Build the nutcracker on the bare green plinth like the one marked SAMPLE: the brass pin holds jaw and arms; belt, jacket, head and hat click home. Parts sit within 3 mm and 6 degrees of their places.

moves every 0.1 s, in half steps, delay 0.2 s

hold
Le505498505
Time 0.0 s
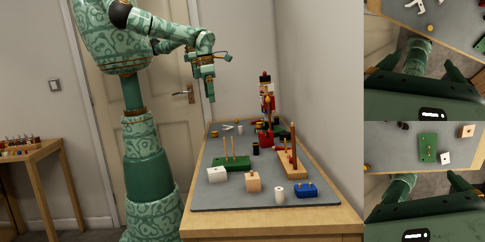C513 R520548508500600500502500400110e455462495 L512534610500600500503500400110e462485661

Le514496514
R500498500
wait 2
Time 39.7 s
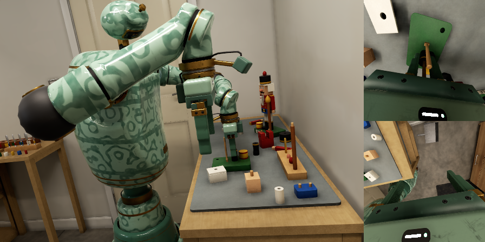C513 R507548382500600500485500401110e442518363 L534603500501600499516500599025e533539572

L500500500
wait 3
L500500500500500500515
hold
hold
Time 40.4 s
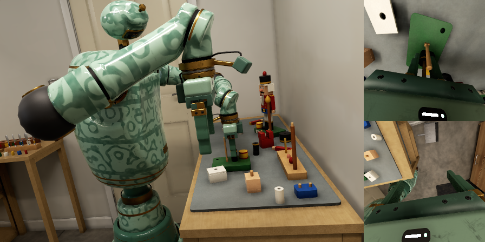C513 R507548382500600500485500401110e442518363 L534603500501600500516500599039e533539572

hold
L498496500
L498478500
L498454500
L498436500
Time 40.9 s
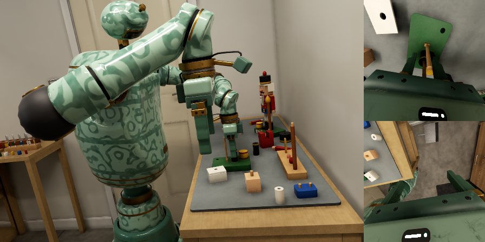C513 R507548382500600500485500401110e442518363 L534602499501600500516500599040e533538572

L498430500
L498426500
L502428502
L523456523500502502500
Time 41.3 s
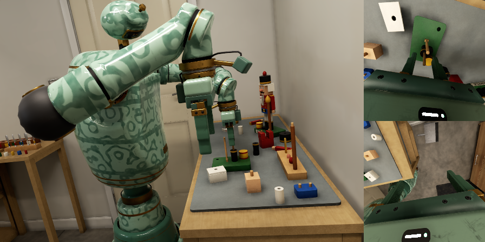C513 R507548382500600500485500401110e442518363 L534587499501600499516500599040e535528572

L552494554500506502512
L572526573500510502500
L579544580500512500500
L581552578500512500500
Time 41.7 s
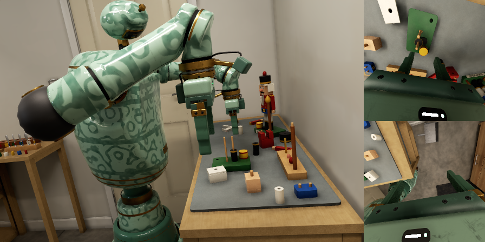C513 R507548382500600500485500401110e442518363 L541583507500600499519501598052e535524577

L577554577500512500500
L559552561500510500500
L538548539
L519532518502502498500
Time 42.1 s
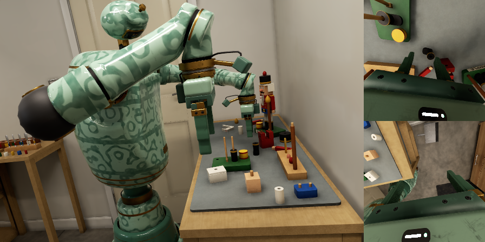C513 R507548382500600500485500401110e442518363 L559595524499600499528501596052e529534590

hold
hold
hold
L500516500
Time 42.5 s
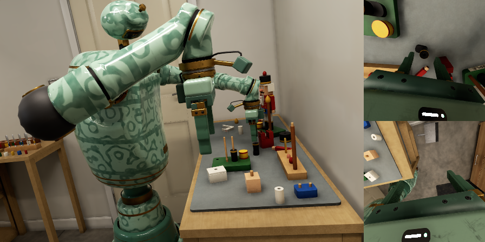C513 R507548382500600500485500401110e442518363 L561599526500600500529500596052e528536590

L500532500
L498536500500502500500
L498530500
L498526500
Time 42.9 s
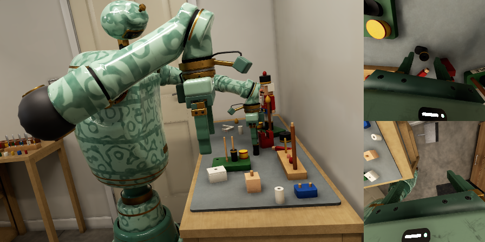C513 R507548382500600500485500401110e442518363 L561605526500600500530500596052e528539589

L500522500
L500514500
hold
hold
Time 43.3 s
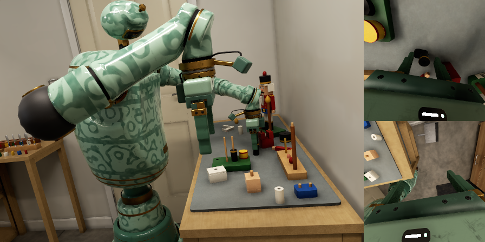C513 R507548382500600500485500401110e442518363 L561610526500600500530500595052e527542589

L498498500500500500460
L498498500500500500460
L500500500500500500460
L500500500500500500490
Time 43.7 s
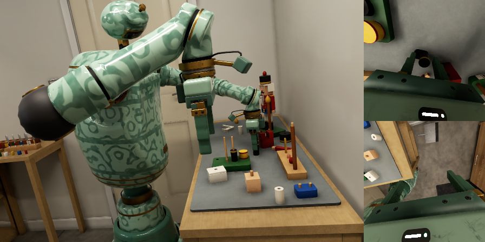C513 R507548382500600500485500401110e442518363 L561609526500600500530500595025e527542589

L500500500500500500490
L498500500500500500490
hold
hold
L500500500
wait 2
L496476497500482500500
L489456491500464500500
L480450487500446500500
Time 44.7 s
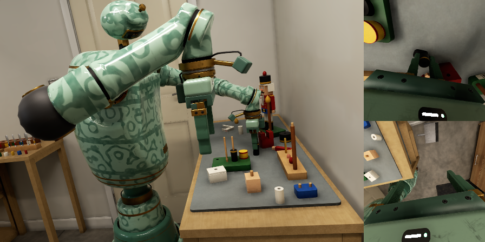C513 R507548382500600500485500401110e442518363 L561609526500600500529500596025e527541589

L473456481500434500500
L473462479500428500500
L473468479500426500500
L473472479498424500500
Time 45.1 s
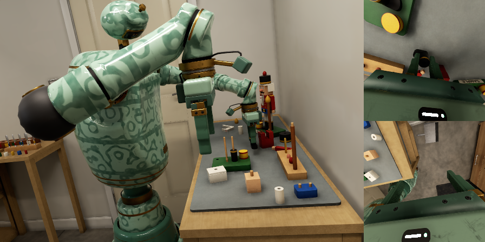C513 R507548382500600500485500401110e442518363 L557599523500600500487500599025e529535589

L473474481498424500500
L475474481500424502500
L477476481500426502500
L478478483500426500500
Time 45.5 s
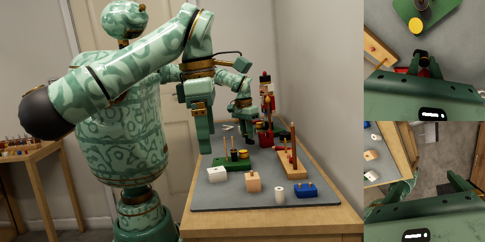C513 R507548382500600500485500401110e442518363 L551593519501600499437501577025e531529588

L476478483500426500500
L476478483500424500500
L478476483498424500500
L478476483498426500500
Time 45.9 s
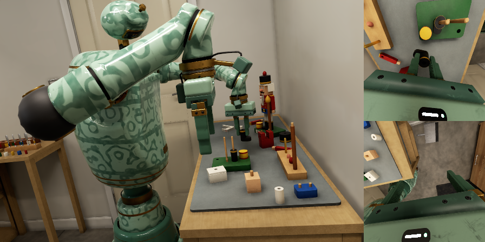C513 R507548382500600500485500401110e442518363 L546589515500600500406501533025e533522585

L478478483500426502500
L478478483500426502500
L476478483500424500500
L476476483500424500500
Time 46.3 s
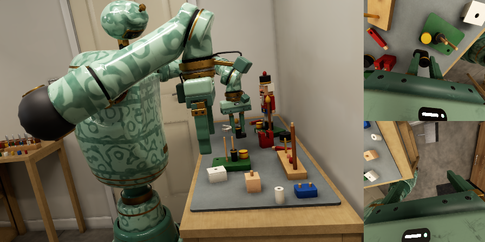C513 R507548382500600500485500401110e442518363 L542584511500600500402500479025e534515582

L473476481498426500500
L471474480498426500500
L471474478500426500500e501462478
L467472476500426502500e500462472
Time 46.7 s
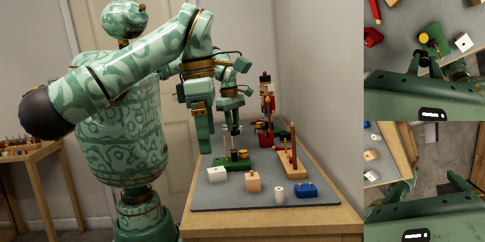C513 R507548382500600500485500401110e442518363 L536579507500600499428500431025e535507577

L462474475498428500500
L469494478498446500500
L480514487500468500500
L491516493500484500500
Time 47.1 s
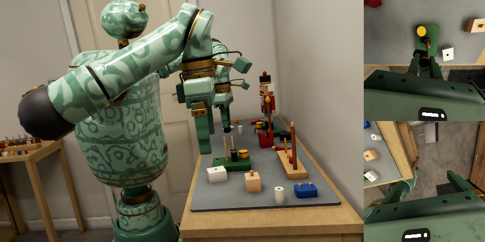C513 R507548382500600500485500401110e442518363 L529574502501600499473499404025e535499571

hold
hold
hold
L498504502500502502500
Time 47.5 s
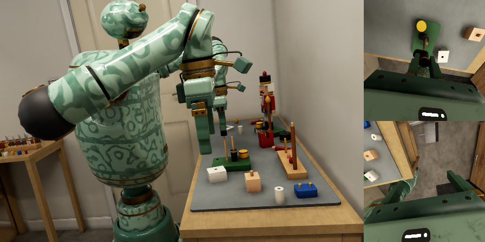C513 R507548382500600500485500401110e442518363 L528577500500600499483499401025e535500570

L498510502500504502500
L500512502
L500514500
L498520500
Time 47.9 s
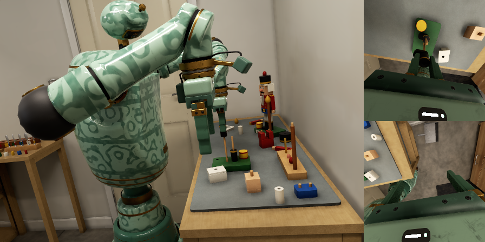C513 R507548382500600500485500401110e442518363 L528578501500600499481499402025e535501570

L498526500
L500534500
L500542500
L498544500
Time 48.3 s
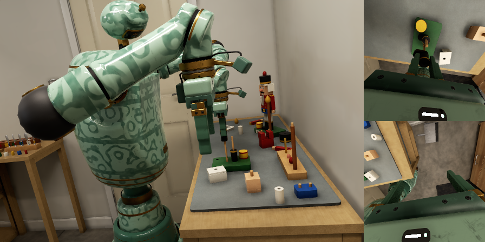C513 R507548382500600500485500401110e442518363 L527584501500600499481499402025e536505569

L498544500
L500546500
L500546502
L500542500
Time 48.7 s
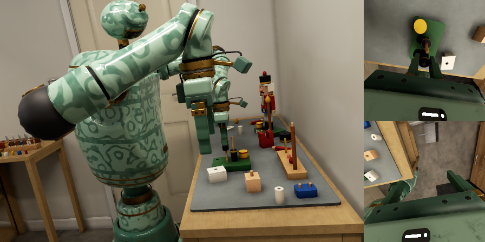C513 R507548382500600500485500401110e442518363 L527594501499600500481499402025e537512568

L498540500
L498532500
L498520500
L500510500
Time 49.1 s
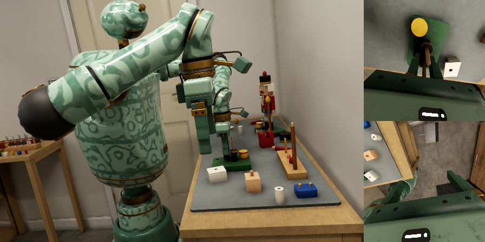C513 R507548382500600500485500401110e442518363 L527602501499600499481499402025e537518567

hold
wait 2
L500500500
hold
hold
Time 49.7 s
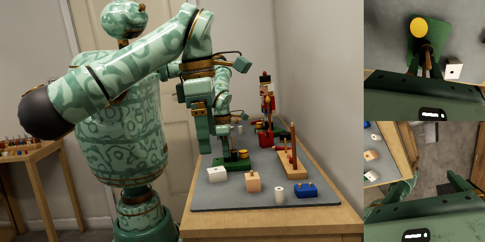C513 R507548382500600500485500401110e442518363 L527603500499600499481499402025e537519567

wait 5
L500500500500500500515
hold
hold
hold
R503502504500502500460 L498492500
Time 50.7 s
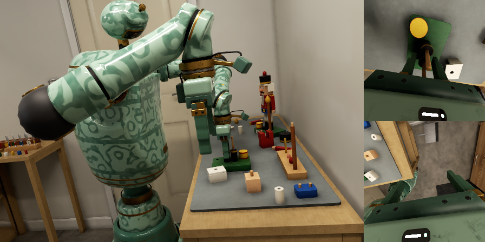C513 R507548382500600500485500401110e442518363 L527603500499600499481499402040e537519567

R514514516500506500460 L498470500
R531530532500512500460 L500448502
R549548548500522500470e558534508 L500436502
R561560561500532500500 L500430502
R565564566500540500500 L500426500
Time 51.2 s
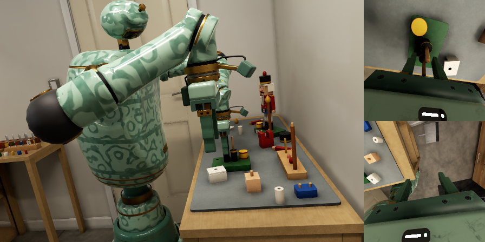C513 R511552387500600500478500402070e449523364 L527596501500600499481499402040e537512568

R566566568500544498500 L501430508
R565566566500548498500 L505448540
R566566568500552498500 L510468573
R568566570500552498500 L513484599
